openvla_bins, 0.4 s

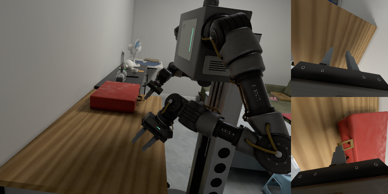R 4 4 1361, -64 76 15, -77 -62 -16, 0. L -22 178 744, -65 71 27, -75 -64 -15, 40. Base. Camera 520, 10 -95 -31

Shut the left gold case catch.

127 135 130 132 129 135 0 128 128 128 128 128 128 92 128 128 128
